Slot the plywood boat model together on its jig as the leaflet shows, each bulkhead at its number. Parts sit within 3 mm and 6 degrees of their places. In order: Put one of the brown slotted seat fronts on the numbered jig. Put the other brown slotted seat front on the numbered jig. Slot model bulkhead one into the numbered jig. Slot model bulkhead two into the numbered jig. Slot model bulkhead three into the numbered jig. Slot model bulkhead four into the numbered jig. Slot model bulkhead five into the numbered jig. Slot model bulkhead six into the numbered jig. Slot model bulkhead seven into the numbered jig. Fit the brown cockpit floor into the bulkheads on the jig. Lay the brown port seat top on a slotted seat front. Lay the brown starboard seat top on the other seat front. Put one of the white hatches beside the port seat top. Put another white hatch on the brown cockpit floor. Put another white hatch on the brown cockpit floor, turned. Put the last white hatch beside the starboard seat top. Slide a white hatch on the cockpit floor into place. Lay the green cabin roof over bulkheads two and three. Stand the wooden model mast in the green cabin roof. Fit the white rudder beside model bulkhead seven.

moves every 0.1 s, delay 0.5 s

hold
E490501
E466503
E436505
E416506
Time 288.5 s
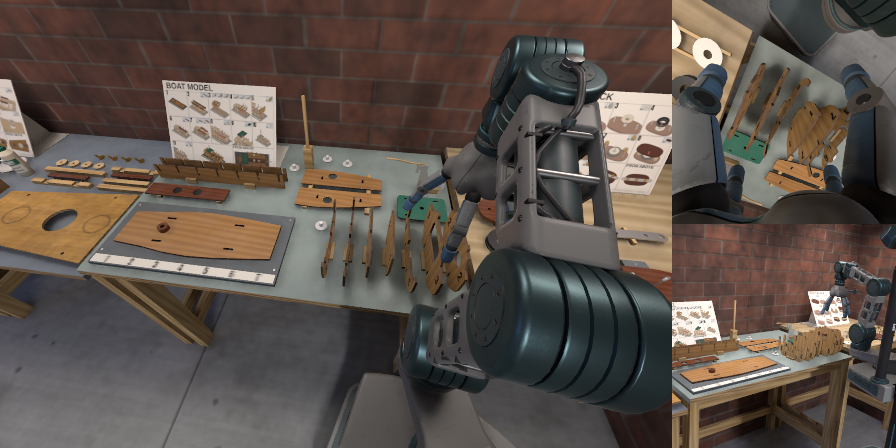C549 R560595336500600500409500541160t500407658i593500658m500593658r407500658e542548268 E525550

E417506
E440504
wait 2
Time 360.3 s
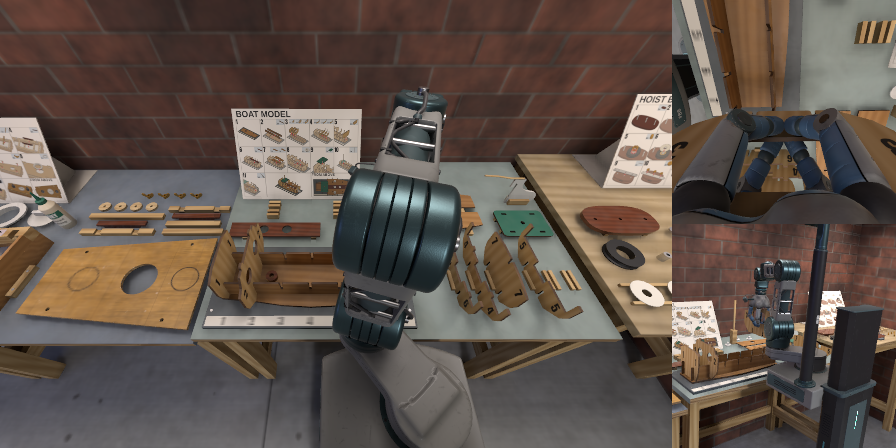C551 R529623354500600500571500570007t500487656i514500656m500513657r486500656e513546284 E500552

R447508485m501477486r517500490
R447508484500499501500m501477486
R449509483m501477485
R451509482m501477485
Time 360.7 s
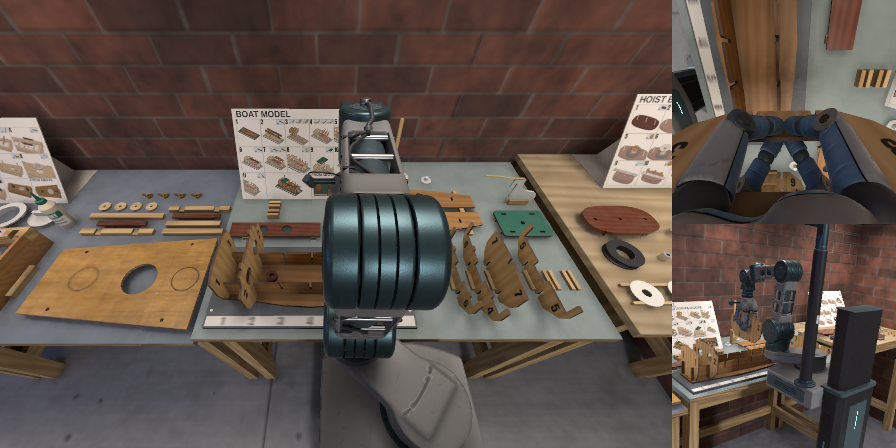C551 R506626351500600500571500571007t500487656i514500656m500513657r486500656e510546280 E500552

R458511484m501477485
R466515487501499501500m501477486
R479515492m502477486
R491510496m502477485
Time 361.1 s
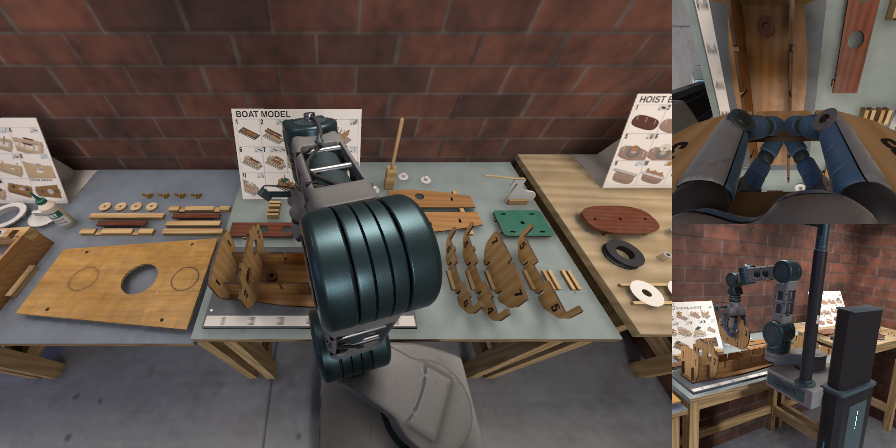C551 R484629344500600499570500572007t500487656i514500656m500513657r486500656e506546278 E500552

Rm502477485
Rm502477485
Rm502477485
Rm502477485
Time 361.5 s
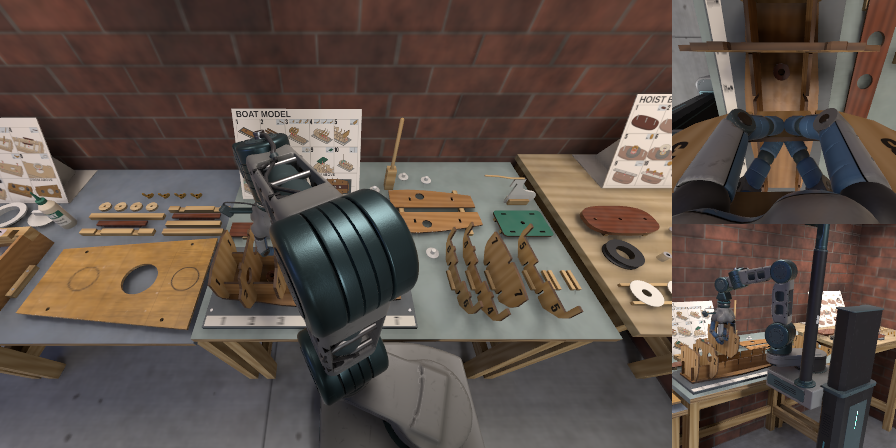C551 R468635338500600500569500572007t500487656i514500656m500513657r486500656e502546279 E500552

Rm502477485
R500501500m502477485
R500504500500502499500m502477485r517501491
R499507500500503497500m502476485
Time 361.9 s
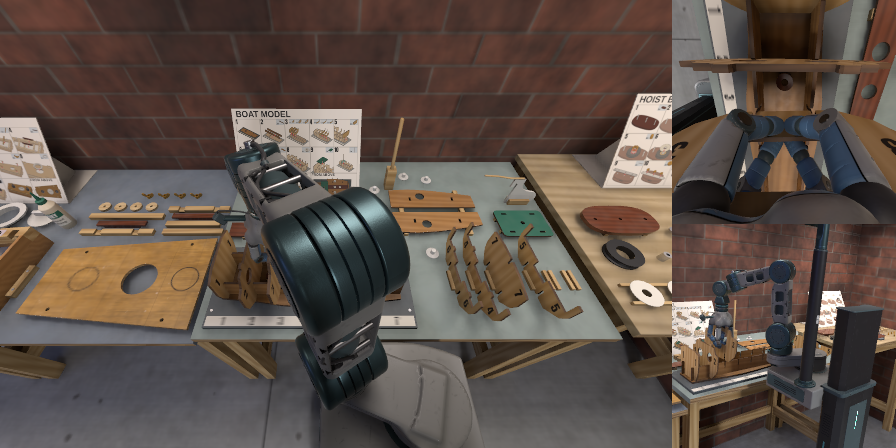C551 R466637337499600500569500572007t500487656i514500656m500513657r486500656e501546279 E500552

R499508500i485501492m502476485
R500509500m502476485
R501512500m502476485
R501516501m502476485
R500518500m502476485
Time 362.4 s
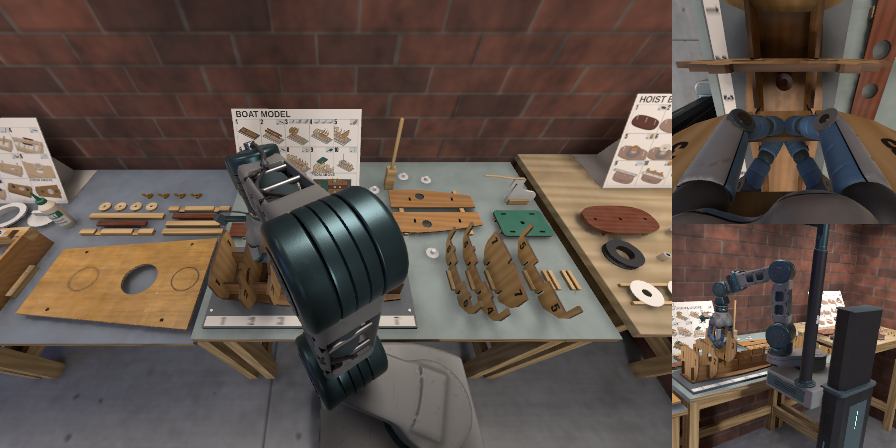C551 R466638337501600500571499571007t500487656i514500656m500513657r486500656e500546280 E500552

R500518500m502476485
R500518499t501513493m502476485
R500518500t501513493m502476485
R500515500t501513493m502476485
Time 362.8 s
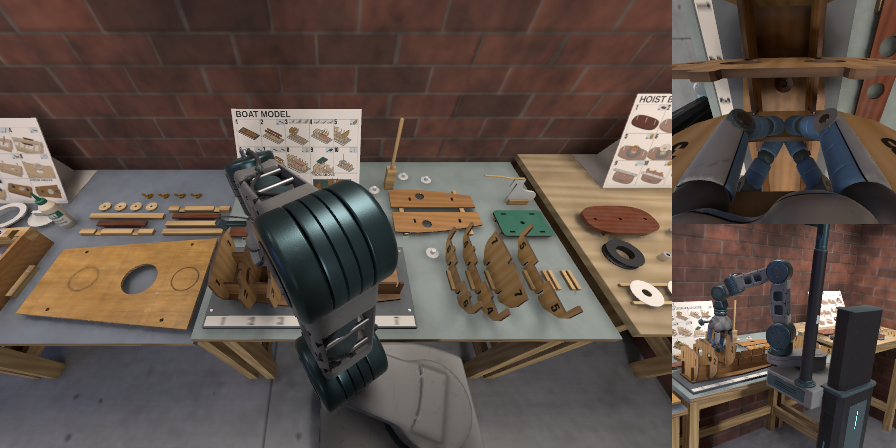C551 R466644337502600500571499570007t500487656i514500656m500513657r486500656e499546282 E500552

R501511500t501513493m502476485
Rt501513493m502476485
Rt501513493m502476485
R500502500t501513493m503476485
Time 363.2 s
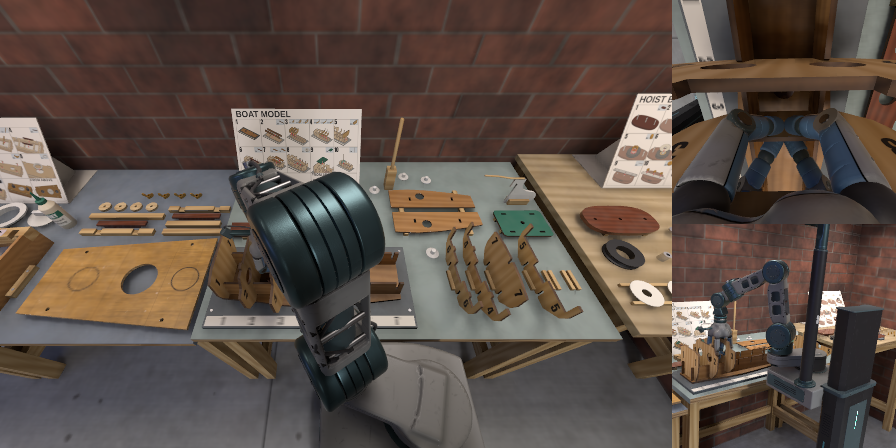C551 R466651337502600500571499570007t500487656i514500656m500513657r486500656e497547286 E500552

Rt501513493m503476485
Rt501513493m503476485
R500500500t501513493m503476485
Rt501513493m503476485
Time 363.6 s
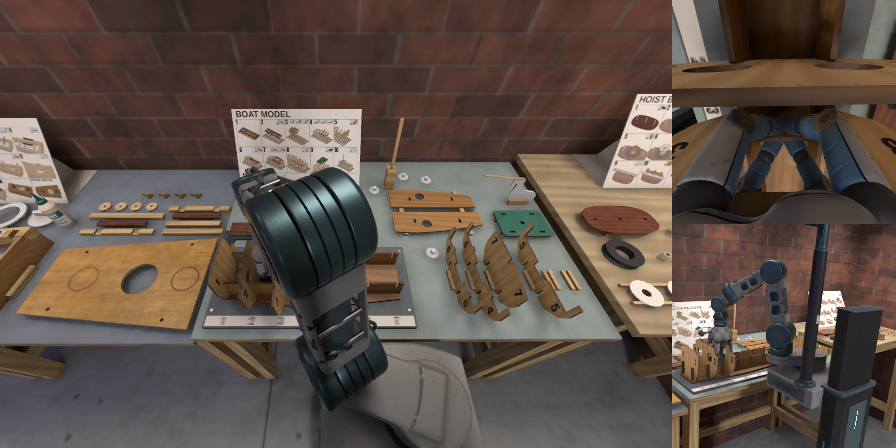C551 R466654337502600500571499570007t500487656i514500656m500513657r486500656e496547287 E500552

Rt501513493m503476485
Rt501513493m503476485
Rt501513493m503476484
Rt501513493m503476484
Rt501513493m503476484
Rt501513493m503476484
Rt501509495i489500495m502482490r512500494
Rt500503499i497500499m501495498r503500499
Rt500499500i501500500m500501500r499500500
Rt500497500i503500500m500503500r497500500
Rt500494500i505500500m500506500r495500500
Rt500492500i508500500m500508500r492500500
Rt500492500i508500500m500507500r492500500
Rt500496500i504500500m500504500r497500500
R500496500t500499500m500501500
R500482500i499500500
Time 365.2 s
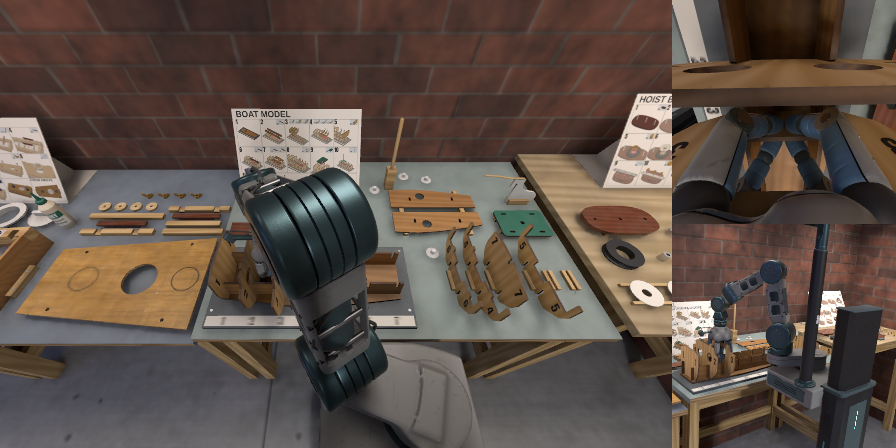C551 R466654337502600500571499570014t500483657i517500657m500517657r483500657e496547287 E500552

R500468500
R501461500
R501459501
R500459501
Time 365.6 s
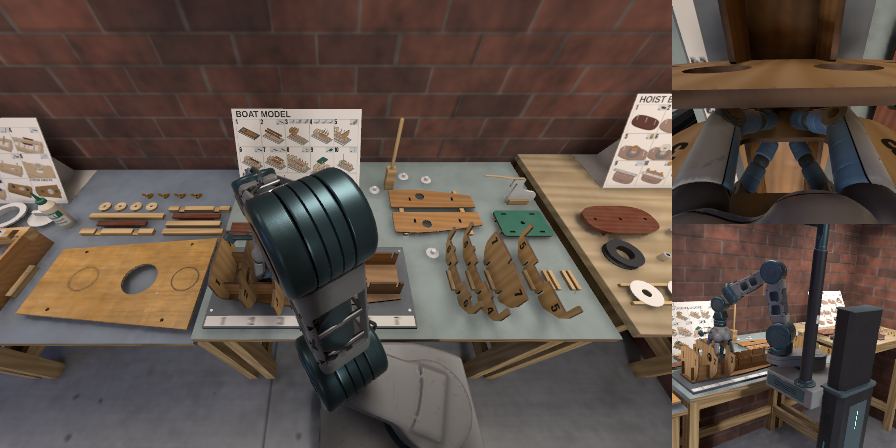C551 R466653337502600500571499570027t500477657i523500657m500523657r477500657e496547287 E500552

R504461500500499500500
R521469501499493500500
R539479503498486500500
R550490505498483499500
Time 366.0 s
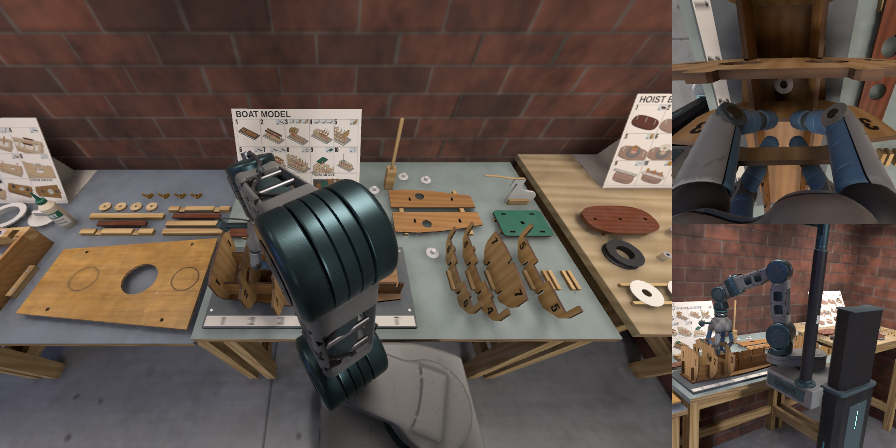C551 R466638337502600500571499570027t500477657i523500657m500523657r477500657e501546280 E500552

R552497506498482499500
R552502507498481500500
R553505508498481500500
R553507508499482500500
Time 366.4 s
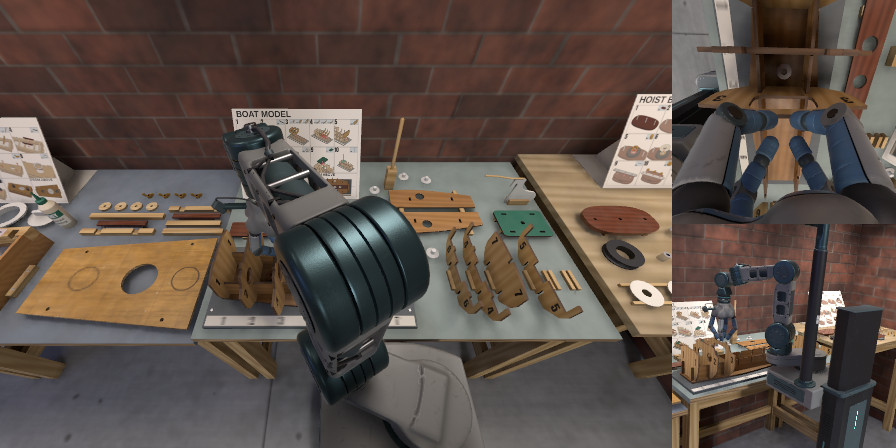C551 R474625338501600500564499577027t500477657i523500657m500523657r478500657e507546275 E500552

R552507507499482500500e506503502
R553507506499481500500e505503504
R554508506500481500500
R555508505500482500500
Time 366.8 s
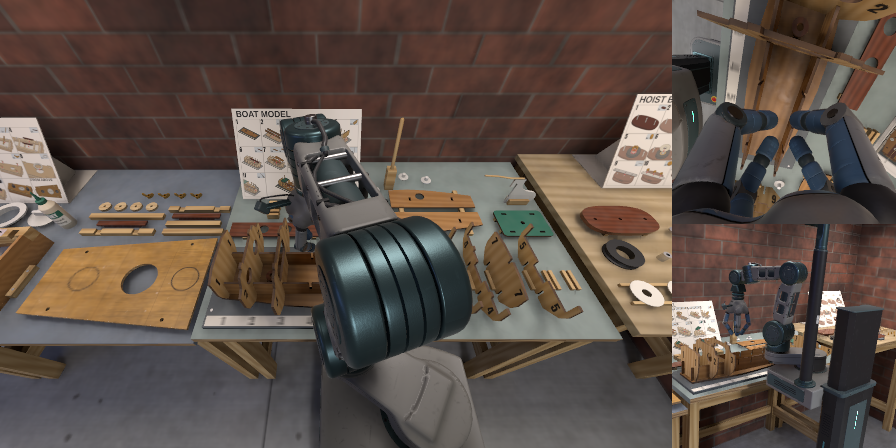C551 R496625341501600498541501591027t500477657i523500657m500523657r478500657e513547273 E500552

R555508504500482500500
R555508503500482499500
R555508502500482499500
R555508501500482500500
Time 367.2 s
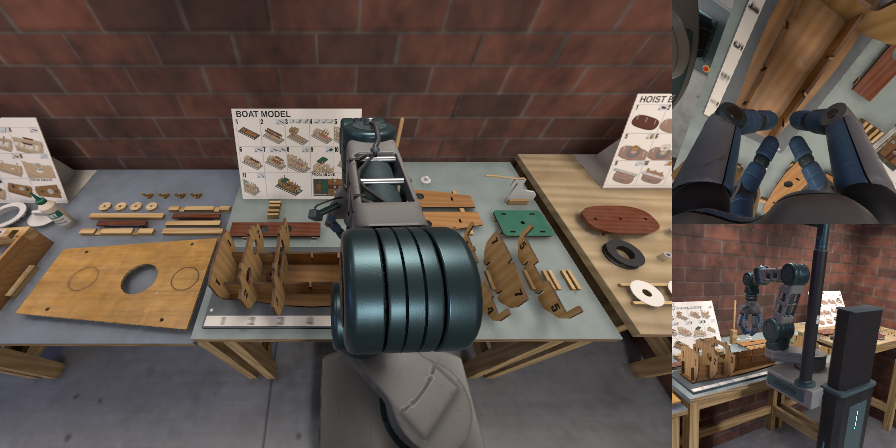C551 R518628344500600498515502599027t500477657i523500657m500523657r478500657e515549274 E500552

R555509500500482500500
R555510498500482500500
R554509497501482499500
R554508495501483499500
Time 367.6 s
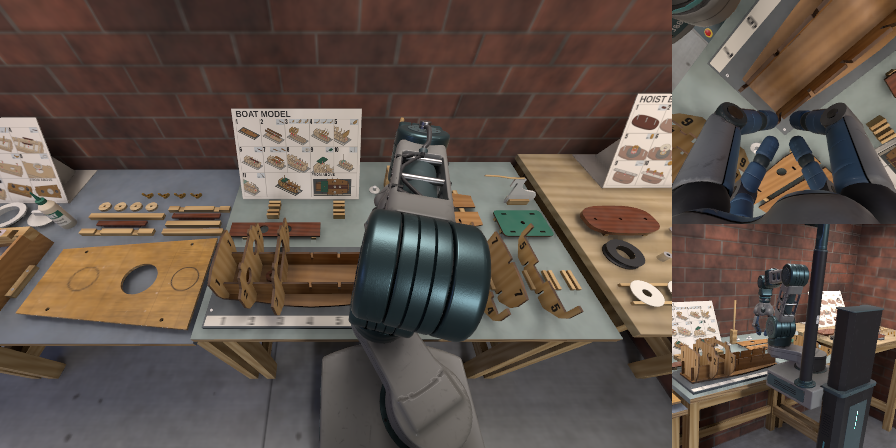C551 R541631345500600498489502599027t500477657i523500657m500523657r478500657e520549279 E500552

R554508494500483499500
R554509493500482499500e528495518
R554509492501482500500e529496517
R554508490501482500500e532496514
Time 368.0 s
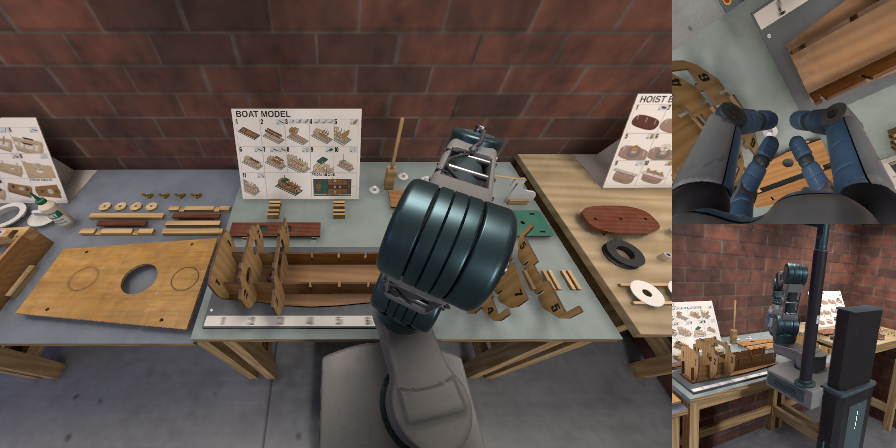C551 R564635344499600499463501593027t500477657i523500657m500523657r478500657e528549287 E500552

R549507490501484499500
R531504494501490499500
R512502498501496499500
hold
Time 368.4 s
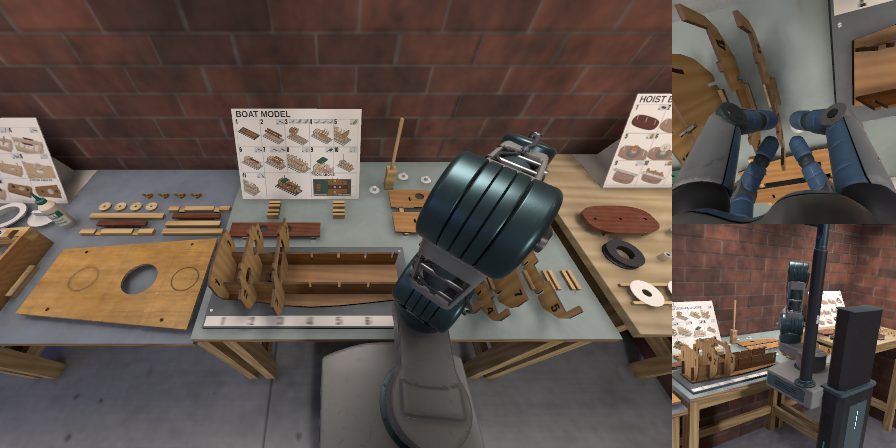C551 R586639342499600499441500580027t500477657i523500657m500523657r478500657e540547294 E500552

R500500500500500499500
hold
hold
hold
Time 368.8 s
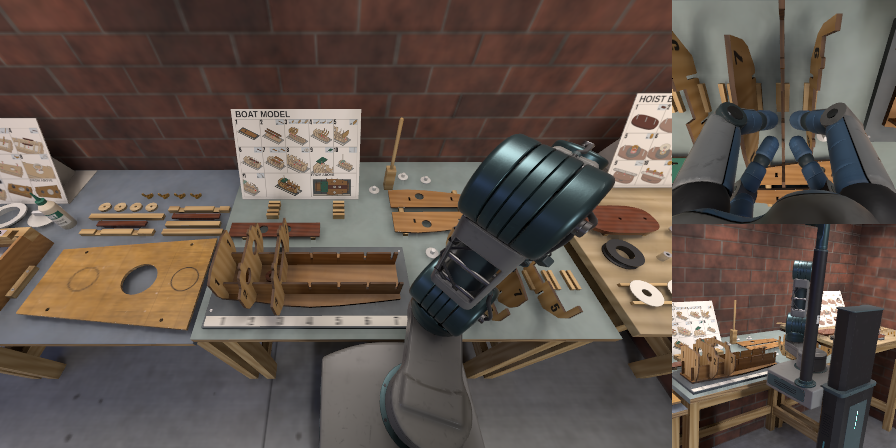C551 R600641339499600500429499570027t500477657i523500657m500523657r478500657e550546297 E500552

hold
hold
R499500500
hold
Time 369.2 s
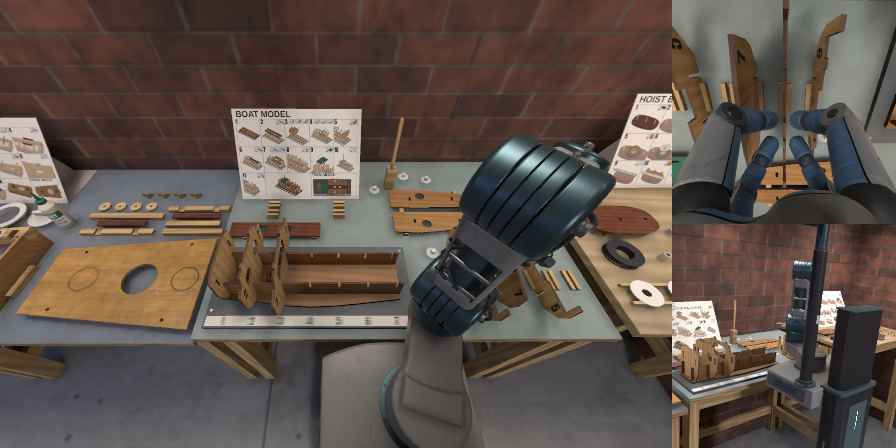C551 R600641339500600500429500570027t500477657i523500657m500523657r478500657e549546297 E500552

hold
R500503500
R500515498
R500529497
R500536498
R500538499
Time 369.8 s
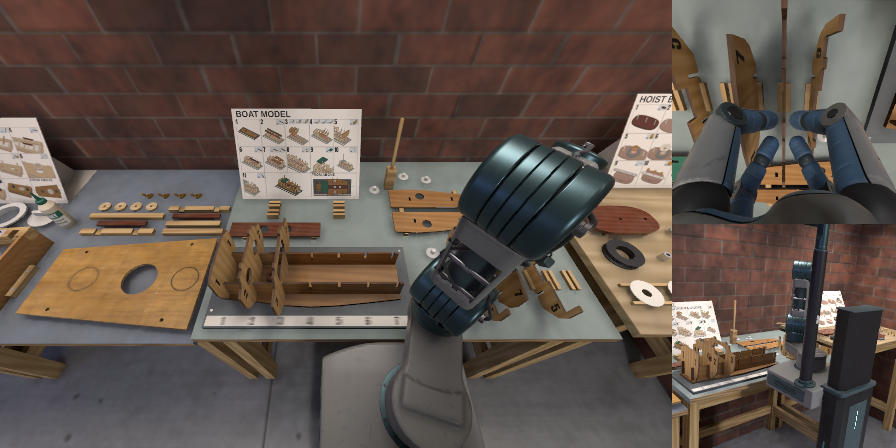C551 R600641339500600500429500570027t500477657i523500657m500523657r478500657e549546297 E500552

R500537499e519501521
R500535499e517503524
R499523500e510503517
R500510500e503503508
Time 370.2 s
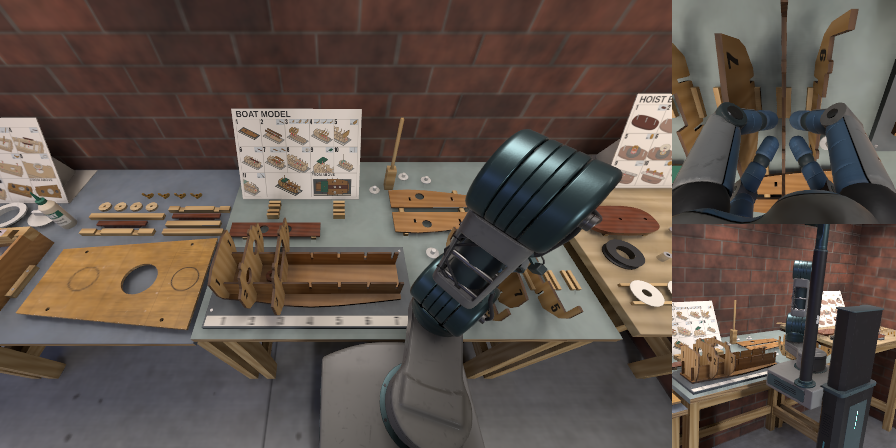C551 R600651338500600500429500570027t500477657i523500657m500523657r478500657e554546300 E500552

hold
R500500500
hold
hold
